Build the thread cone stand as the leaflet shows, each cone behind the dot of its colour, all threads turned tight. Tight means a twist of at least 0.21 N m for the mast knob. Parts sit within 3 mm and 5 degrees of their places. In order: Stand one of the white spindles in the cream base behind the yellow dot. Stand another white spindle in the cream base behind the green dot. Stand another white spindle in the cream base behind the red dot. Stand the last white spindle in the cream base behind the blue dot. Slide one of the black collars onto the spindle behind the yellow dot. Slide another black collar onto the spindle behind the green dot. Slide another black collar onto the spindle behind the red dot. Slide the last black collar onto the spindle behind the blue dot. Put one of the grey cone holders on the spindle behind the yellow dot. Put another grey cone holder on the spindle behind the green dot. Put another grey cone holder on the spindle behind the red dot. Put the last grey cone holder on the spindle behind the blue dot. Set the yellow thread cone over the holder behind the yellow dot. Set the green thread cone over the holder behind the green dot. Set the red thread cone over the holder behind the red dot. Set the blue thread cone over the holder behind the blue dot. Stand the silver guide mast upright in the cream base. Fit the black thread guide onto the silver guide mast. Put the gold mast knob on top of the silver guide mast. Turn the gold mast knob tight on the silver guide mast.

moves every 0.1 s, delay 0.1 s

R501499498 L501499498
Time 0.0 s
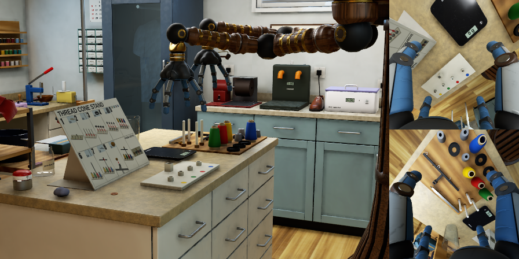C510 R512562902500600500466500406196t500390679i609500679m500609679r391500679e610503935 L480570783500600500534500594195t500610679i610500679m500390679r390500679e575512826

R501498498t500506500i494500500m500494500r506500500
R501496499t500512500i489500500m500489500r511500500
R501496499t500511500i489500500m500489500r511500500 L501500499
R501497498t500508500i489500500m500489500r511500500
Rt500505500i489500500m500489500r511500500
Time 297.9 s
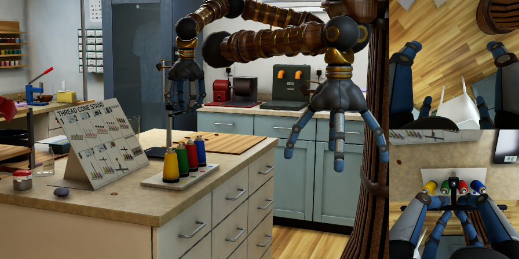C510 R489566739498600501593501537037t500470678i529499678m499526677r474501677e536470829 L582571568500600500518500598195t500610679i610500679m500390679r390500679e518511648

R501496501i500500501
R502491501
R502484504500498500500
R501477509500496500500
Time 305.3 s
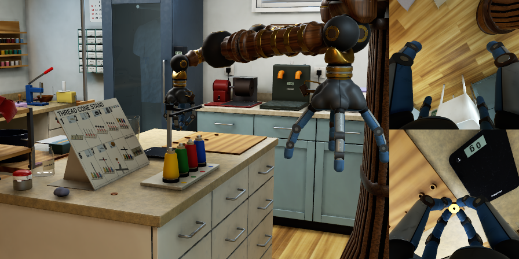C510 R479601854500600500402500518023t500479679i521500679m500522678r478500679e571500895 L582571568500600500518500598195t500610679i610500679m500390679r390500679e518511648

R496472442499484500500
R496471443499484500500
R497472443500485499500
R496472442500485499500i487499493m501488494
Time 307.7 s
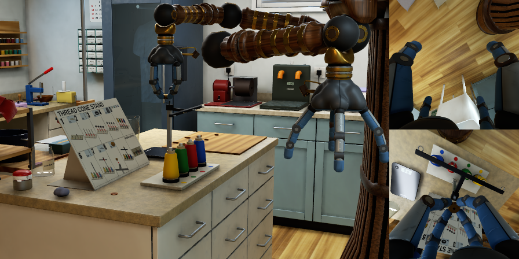C510 R471554745500600500431500428024t500479678i521500679m500522678r479500678e534481829 L582571568500600500518500598195t500610679i610500679m500390679r390500679e518511648

hold
hold
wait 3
R505499501500504500500
R508500501500508501500
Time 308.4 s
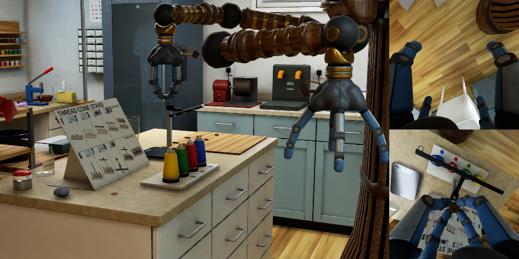C510 R471554745500600500431500427024t500479678i521500679m500522678r479500678e534481829 L582571568500600500518500598195t500610679i610500679m500390679r390500679e518511648

R510501501500510501500
R510503500500510500500
R506504500500506500500
R503505500500502500500
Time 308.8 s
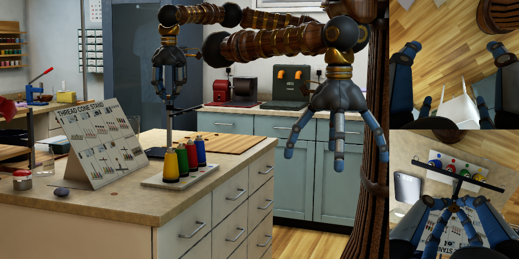C510 R474555745499600501422500438024t500479678i521500679m500522678r479500678e534480831 L582571568500600500518500598195t500610679i610500679m500390679r390500679e518511648

R501504501
R500504502499500500500
R499503502
R500502502
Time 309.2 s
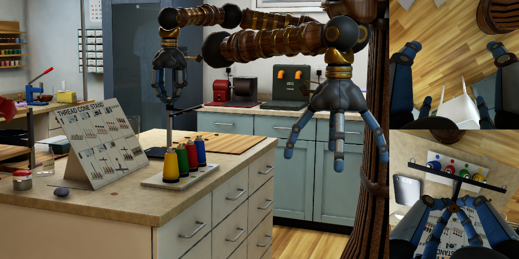C510 R474557745500600500421500439024t500479678i521500679m500522678r479500678e534481832 L582571568500600500518500598195t500610679i610500679m500390679r390500679e518511648

hold
hold
hold
R501499501500520500500m499488494r513499493e501492495
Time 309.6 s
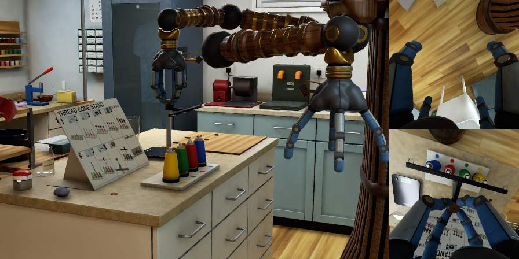C510 R474558745500600500421500439024t500479679i521500679m500522678r479500678e534482832 L582571568500600500518500598195t500610679i610500679m500390679r390500679e518511648

R501499501500540500500
R502499500499546500500
R502498501499546500500
R501499502499546500500
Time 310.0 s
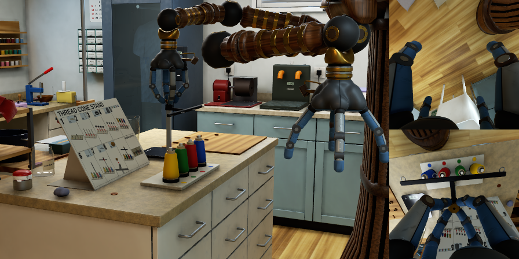C510 R474558745500600500402500482024t500479678i521500679m500522678r478500678e535478831 L582571568500600500518500598195t500610679i610500679m500390679r390500679e518511648

R501499501500546500500
R502499501500547500500
R502499500499547500500e500493494
R502499501499546500500
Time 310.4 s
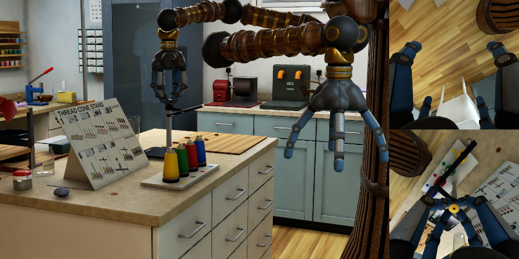C510 R474558745500600500414500551024t500479678i521500679m500522678r478500678e535475830 L582571568500600500518500598195t500610679i610500679m500390679r390500679e518511648

R502499501500546500500
R501499502500546500500
R501499501499547500500
R502499501500548500500
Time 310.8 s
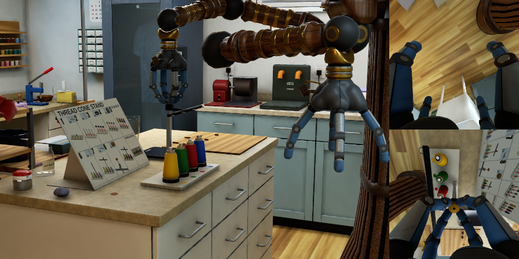C510 R474558745500600500469500595024t500479679i521500679m500522678r478500678e536471829 L582571568500600500518500598195t500610679i610500679m500390679r390500679e518511648

R502499501500548500500e501491491
R502499500500549500500
R502499501500549500500
R501499501500548500500
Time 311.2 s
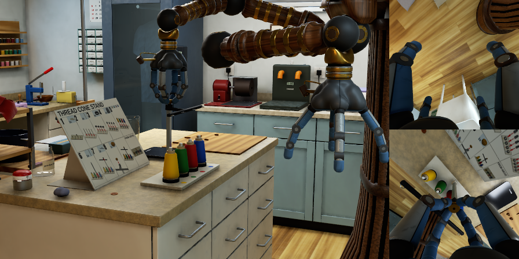C510 R474559745500600500542500591024t500479678i521500678m500522678r478500678e537466827 L582571568500600500518500598195t500610679i610500679m500390679r390500679e518511648

R502499501499548500500
R502499501500549500500
R502499501500549500500
R502499501500548500500i487501493r513498493e502490489
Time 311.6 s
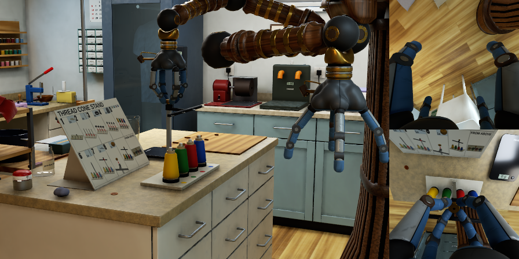C510 R474559745500600500592500538024t500479678i521500678m500522678r478500678e538462825 L582571568500600500518500598195t500610679i610500679m500390679r390500679e518511648

R501499501500548500500
R501499501500549500500
R502499501500549500500
R502499501500548500500
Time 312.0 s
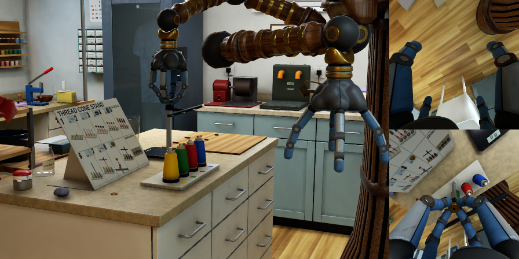C510 R474559745500600500594500465024t500479678i521501678m499522678r478500678e540456821 L582571568500600500518500598195t500610679i610500679m500390679r390500679e518511648

R502499501500549500500
R501499501500550500500
R501499501500550500500
R502499501500551500500e504490484
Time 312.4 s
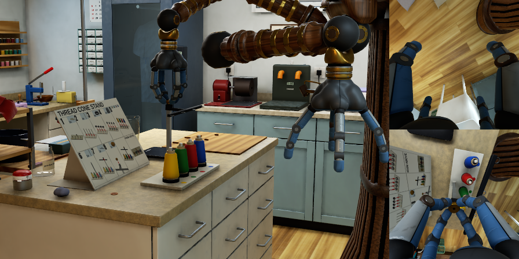C510 R474559745500600500544500410024t500479678i521501678m499522678r478500678e542451817 L582571568500600500518500598195t500610679i610500679m500390679r390500679e518511648

R502499501500543500500
R502499500499523500500i487499493m501488494r513500493
hold
R501499502500500500500
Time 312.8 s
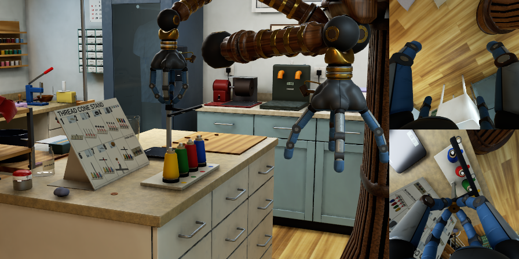C510 R474559745500600500486500401024t500479678i521501678m499522678r478500678e544447813 L582571568500600500518500598195t500610679i610500679m500390679r390500679e518511648

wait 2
R502499501500500500500
Rt500505497i492499496m500493497r508500496
Rt500501499i499500499m500499499r501500499
Rt500499500i501500500m500501500r499500500
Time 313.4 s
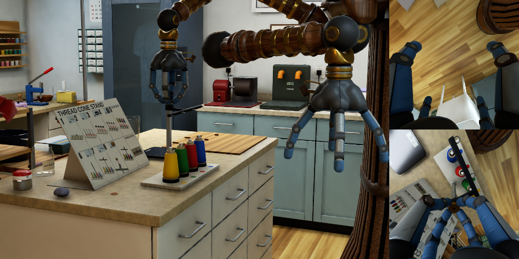C510 R474559745500600500485500401025t500478678i522500679m499522679r478500678e544447813 L582571568500600500518500598195t500610679i610500679m500390679r390500679e518511648

Rt500499500i501500500m500501500r499500500
Rt500498500i502500500m500502500r498500500
Rt500498500i502500500m500503500r498500500
Rt500493500i506500500m500506500r494500500
Rt500494500i506500500
hold
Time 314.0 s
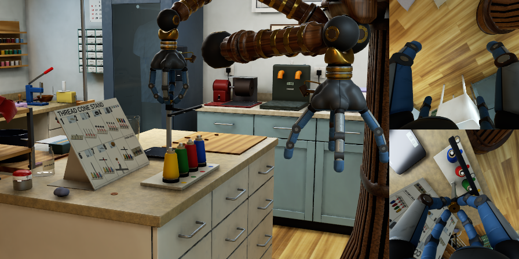C510 R474559745500600500486500401033t500474679i525500679m499526679r474500679e544447813 L582571568500600500518500598195t500610679i610500679m500390679r390500679e518511648

hold
R502499500500492500500e495511504
R502500500500472500500e487529520
R501500501500456500500e482547532
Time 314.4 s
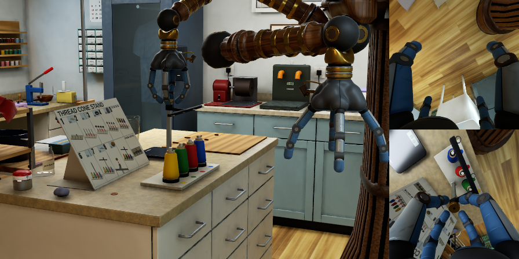C510 R474559745500600500491500400040t500470679i530500679m499530679r470500679e543448814 L582571568500600500518500598195t500610679i610500679m500390679r390500679e518511648

R500500503500449500500e482557533
R501499502499448500500e484560526
R501499501499449501500e489545515
R501500501500451501500
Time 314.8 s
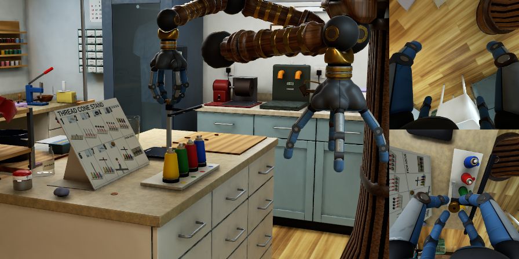C510 R474558745501600500560499420041t500470679i530500679m499530679r470500679e536469828 L582571569500600500518500598195t500610679i610500679m500390679r390500679e518511648

R502499500500452501500
R503499500500454500500
R502499501500454500500
R501499502500454501500
